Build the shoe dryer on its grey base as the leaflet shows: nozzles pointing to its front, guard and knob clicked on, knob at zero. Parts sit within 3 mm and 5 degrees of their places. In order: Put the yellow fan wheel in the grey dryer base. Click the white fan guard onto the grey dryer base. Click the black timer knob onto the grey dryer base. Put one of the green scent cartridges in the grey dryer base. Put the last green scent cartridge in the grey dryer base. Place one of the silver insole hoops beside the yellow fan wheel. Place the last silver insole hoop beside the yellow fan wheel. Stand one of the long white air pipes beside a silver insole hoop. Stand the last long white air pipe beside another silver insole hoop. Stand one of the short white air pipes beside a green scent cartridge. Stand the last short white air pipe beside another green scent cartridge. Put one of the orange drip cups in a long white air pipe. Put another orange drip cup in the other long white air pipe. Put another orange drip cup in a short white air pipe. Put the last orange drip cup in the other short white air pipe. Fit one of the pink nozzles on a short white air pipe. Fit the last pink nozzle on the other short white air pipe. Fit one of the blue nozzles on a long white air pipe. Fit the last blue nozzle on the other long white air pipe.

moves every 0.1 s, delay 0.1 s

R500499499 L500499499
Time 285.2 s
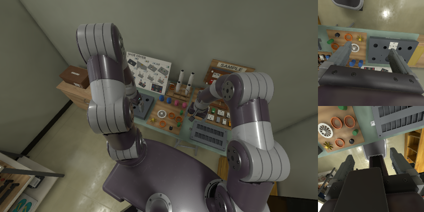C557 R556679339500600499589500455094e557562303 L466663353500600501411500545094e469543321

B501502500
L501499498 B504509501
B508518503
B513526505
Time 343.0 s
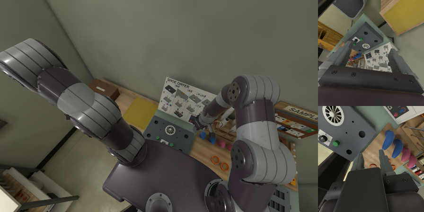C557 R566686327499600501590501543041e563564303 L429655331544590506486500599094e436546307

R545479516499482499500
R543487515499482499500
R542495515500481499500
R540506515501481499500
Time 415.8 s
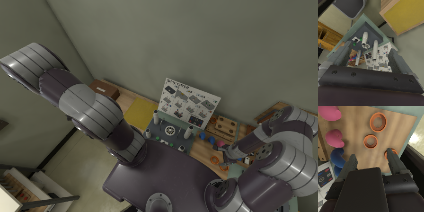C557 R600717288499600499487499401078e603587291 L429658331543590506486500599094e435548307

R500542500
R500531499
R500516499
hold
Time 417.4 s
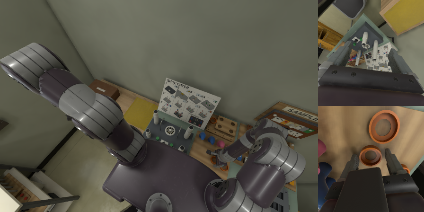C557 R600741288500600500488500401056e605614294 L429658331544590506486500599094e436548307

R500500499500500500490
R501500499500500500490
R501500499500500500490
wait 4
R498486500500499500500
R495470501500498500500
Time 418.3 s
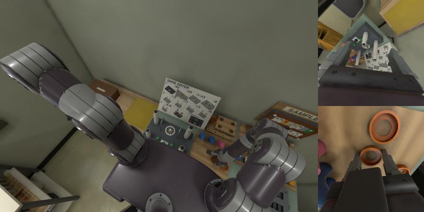C557 R600741288500600500488500401055e605614294 L429658331544590506486500599094e436548307

R487460504500495500500
R478455508500490500500
R470458511500486501500
R464463513500483501500
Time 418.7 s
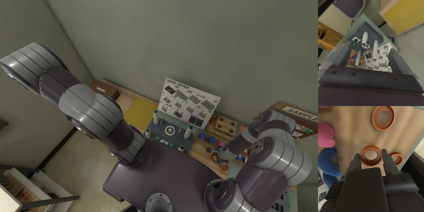C557 R594725291501600500496500400055e599598297 L429658331543590506486500599094e435548307

R461469514500482501500
R461473515500481501500
R461475514500481501500
R461476514500481501500
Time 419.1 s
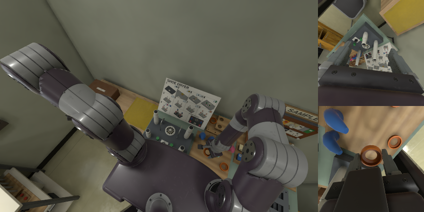C557 R579710297501600500523500403055e580583303 L429658331543590506486500599094e436548307

R460476516500481501500
R458475518499481501500
R458476520499482502500
R457476522500482502500e463479496 Le501500500
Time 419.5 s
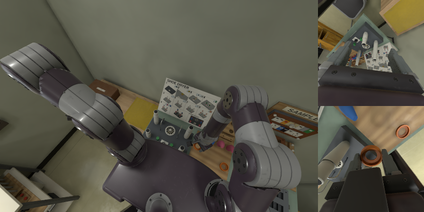C557 R561700304501600500549499413055e561572303 L429658331543590506486500599094e436548307

R457477525500484501500e465481498 Le501501500
R457479526500486500500e467485498 Le501501500
R456481528500487500500
R457482530500489501500
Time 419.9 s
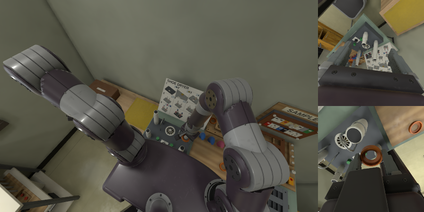C557 R542691315501600500569499427055e545565301 L429659331544590506486500599094e436549307

R458484532500491501500
R459486534501492501500
R460487535501494501500
R461489536500495501500
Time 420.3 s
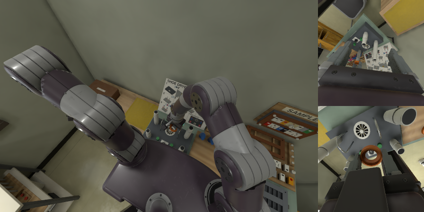C557 R524684330501600500578499438055e535565300 L429659331544590506486500599094e437549307

R461489538500495501500
R462490537501496501500
R466493533501497501500
R471497528501498501500
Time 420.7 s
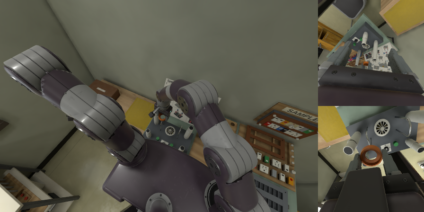C557 R507680346501600499583499444055e528572303 L429659331543590506486500599094e437549307

R480504519
R490511510501499500500
R497508504
R500503500
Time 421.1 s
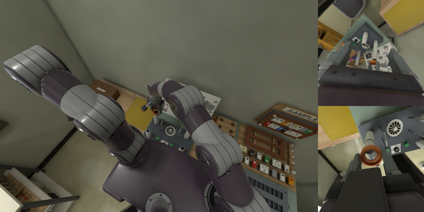C557 R498682355501600500584499445055e524582306 L429659331543590506486500599094e437549306

hold
hold
hold
R501500501
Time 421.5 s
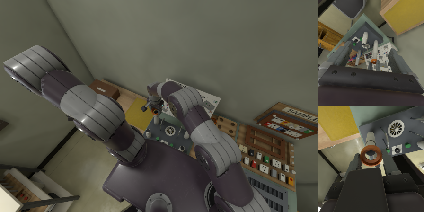C557 R497683355500600500584500446055e523582307 L429659331544590506486500599094e437549307

R502502502
R503504501
R502505500
R501504499
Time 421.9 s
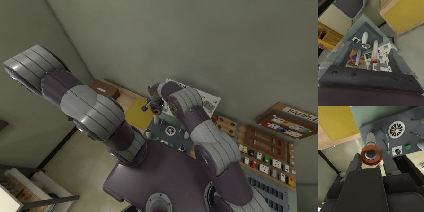C557 R498684356500600500584500446055e523584307 L429659331544590506486500599094e437549306

R500504499
R500505499
R501505499
R501505499
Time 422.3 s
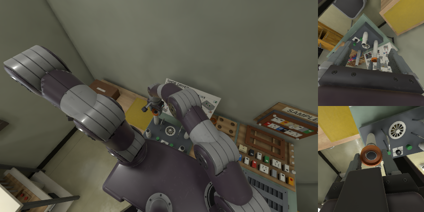C557 R498687356501600500584500446055e523586308 L429659331544590506486500599094e437549307

R501505499
R501504498
R501504498
R501505499
